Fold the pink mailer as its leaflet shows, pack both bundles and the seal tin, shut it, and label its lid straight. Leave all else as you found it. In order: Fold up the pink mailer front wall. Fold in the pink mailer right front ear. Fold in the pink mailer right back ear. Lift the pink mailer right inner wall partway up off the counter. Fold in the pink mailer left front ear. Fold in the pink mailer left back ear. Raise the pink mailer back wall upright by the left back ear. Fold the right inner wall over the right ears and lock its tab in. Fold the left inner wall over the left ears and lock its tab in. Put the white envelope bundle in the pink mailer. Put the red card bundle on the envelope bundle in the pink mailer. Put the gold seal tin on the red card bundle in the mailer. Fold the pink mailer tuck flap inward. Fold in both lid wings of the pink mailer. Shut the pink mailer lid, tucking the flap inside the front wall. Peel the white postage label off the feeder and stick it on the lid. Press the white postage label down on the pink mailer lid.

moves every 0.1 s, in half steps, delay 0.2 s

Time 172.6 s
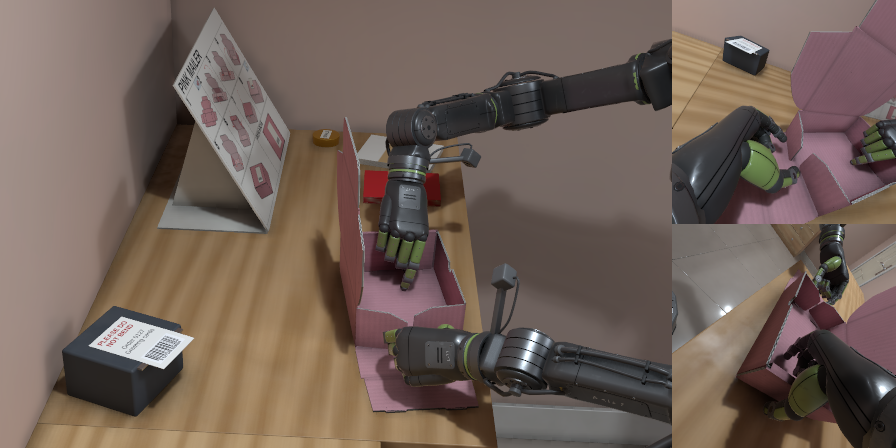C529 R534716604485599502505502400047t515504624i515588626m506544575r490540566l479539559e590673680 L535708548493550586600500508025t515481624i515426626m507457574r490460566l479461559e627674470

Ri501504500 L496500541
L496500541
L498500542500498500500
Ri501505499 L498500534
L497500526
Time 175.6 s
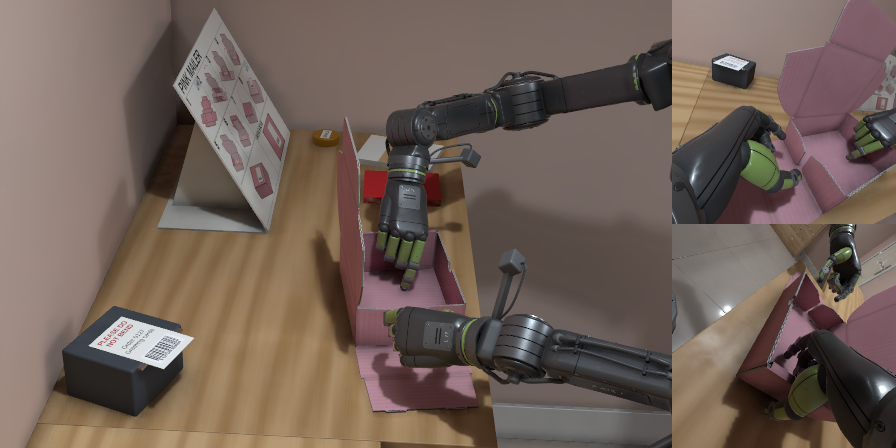C529 R534716605485599501505502400047t515504624i515589625m506544575r490540566l479539559e590674680 L535702544497558582599512495031t515485625i515421626m507457574r490460566l479461559e627671468

L501496483484524522500
L501496483483526520500
Ri501507499 L501496483483526520500
L501494483484524522500
L501496483483524520500
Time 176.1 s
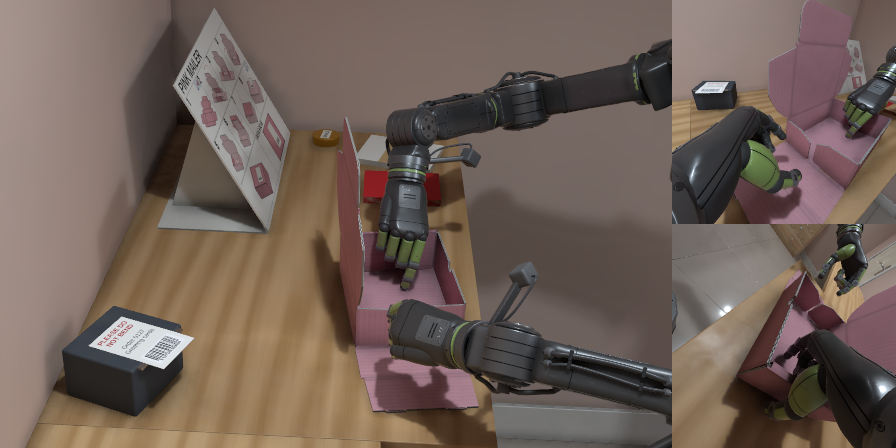C529 R534716605485599501505502400047t515504624i515589626m506544575r490540566l479539559e590673680 L536701539503570572591528469031t515485625i515421626m507457574r490460566l479461559e626674470

L501496483481524520500e487492504
L502494485483524520500e486488502
L504494484483524520500
L504496484483526520500
L503496482483526520500
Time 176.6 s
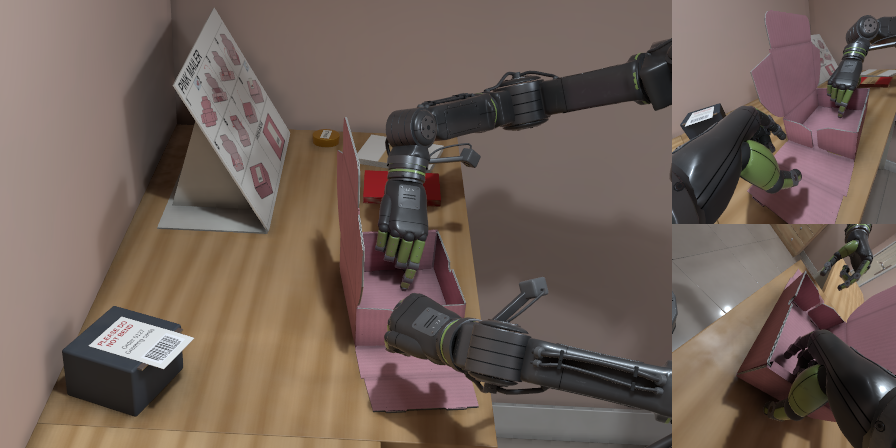C529 R534716605485599501505502400048t515504624i515589625m506544575r490540566l479539559e590673680 L536701534503581559574538444031t515485625i515421626m507457574r490460566l479461559e623673471

L501496483483524520500
L504496484484524522500
L504498484483524520500
L504500484483524520500
Ri500507499 L504506484483524520500
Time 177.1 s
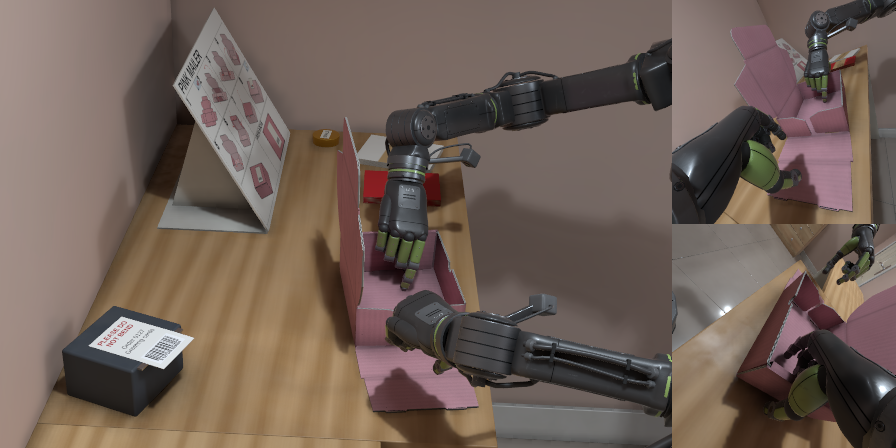C529 R534716605485599501505502400048t515504624i515589625m506544575r490540566l479539559e590673680 L537700529498589545550540423031t515485625i515421626m507457574r490460566l479461559e620672473

L502520487484522517500
L501534489486518515500
Ri500507500 L501548498492512509500
L501552504
L501534504
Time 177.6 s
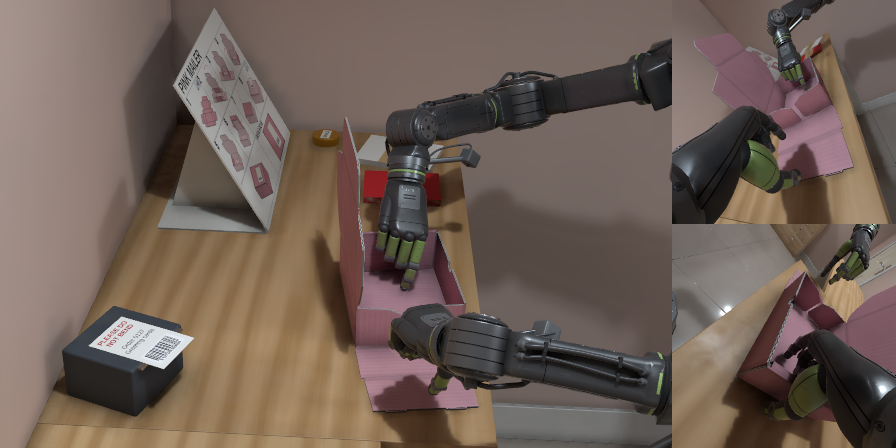C529 R534716605485599501505502400048t515504624i515589625m506544575r490540566l479539559e590673680 L537706525491594533527534410031t515485625i515421626m507457574r490460566l479461559e618672474

hold
hold
hold
L498502499
L498506499
L498508499
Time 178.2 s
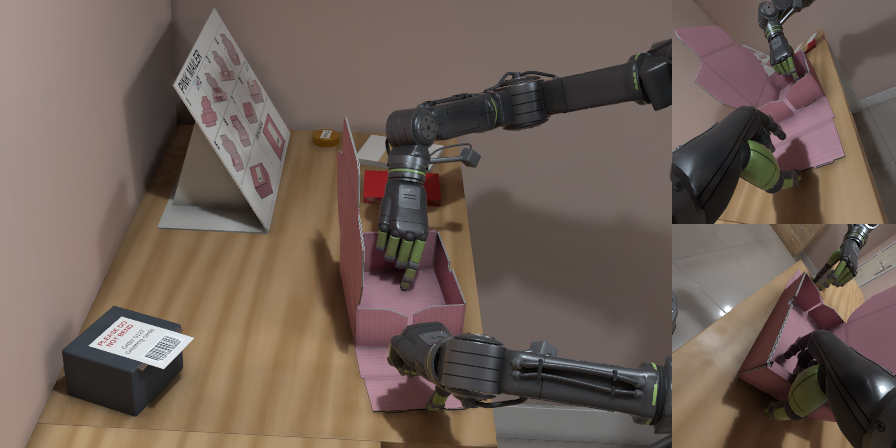C529 R534716605485599501505502400048t515504624i515589625m506544575r490540566l479539559e590673680 L537712525491594533526534410031t515485625i515421626m507457574r490460566l479461559e618675476

L498508499
Ri501508499 L500508500
L500510500
L500500500
hold
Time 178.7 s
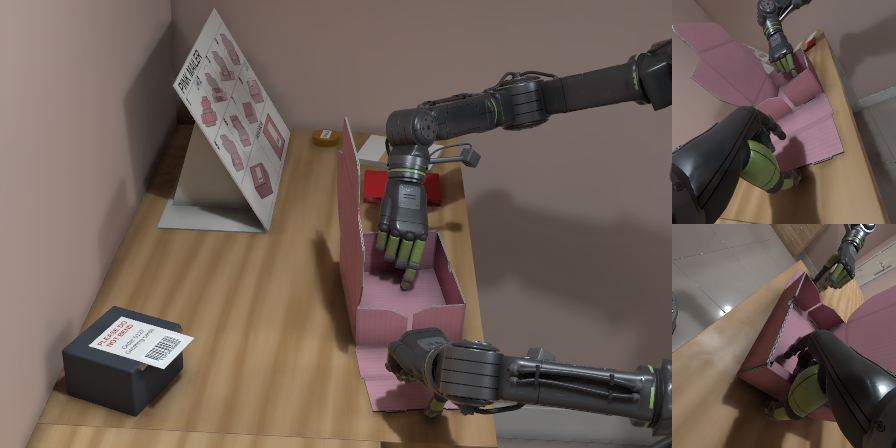C529 R534716605485599501505502400048t515504624i515589625m506544575r490540566l479539559e590673680 L537714525491594533526534410031t515485625i515421626m507457574r490460566l479461559e617676477

Ri501507500
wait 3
Lt500501499
L499500502t499501499
L500500508
L499498511
L499498511
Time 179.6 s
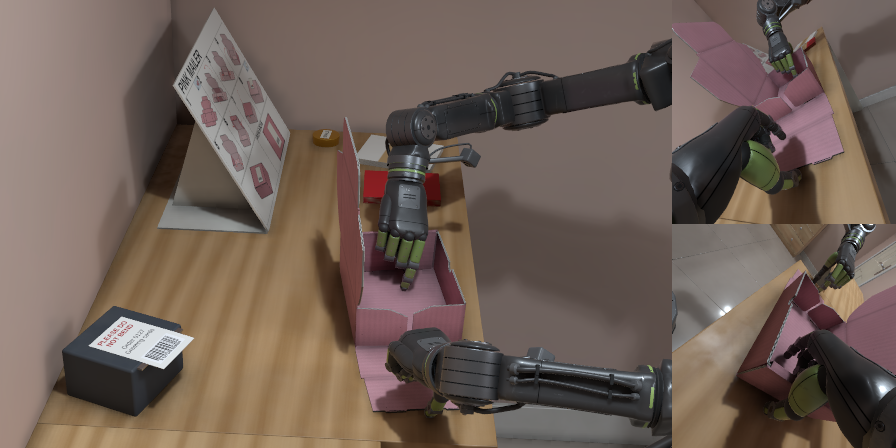C529 R534716605485599501505502400048t515504624i515589626m506544575r490540566l479539559e590673680 L537714525491594533526534410032t515486624i515421626m507457574r490460566l479461559e617676477

Ri500507499 L497498511
L499500511t501500501
L499500511
L500500513
L500502513t501498500
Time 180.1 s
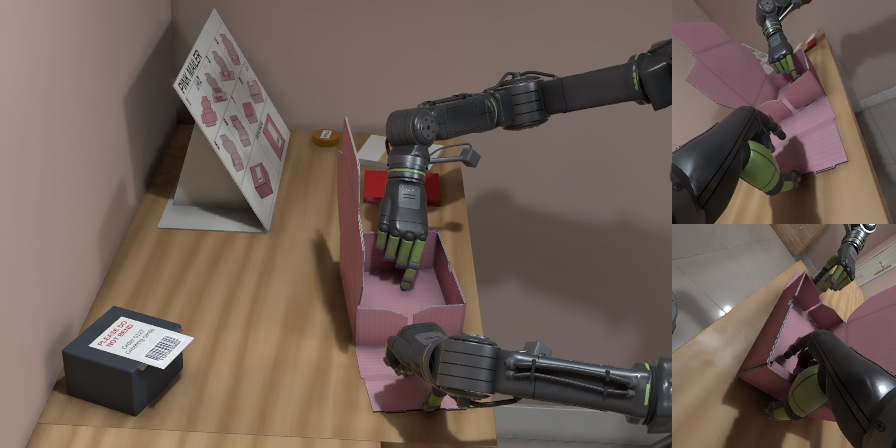C529 R534716605485599501505502400048t515504624i515589626m506544575r490540566l479539559e590673680 L537714528491594533526534410033t514486624i515421626m507457574r490460566l479461559e617676477

L500500500t501497500
Lt502495500
L499502498t502495500
Ri501508499
hold
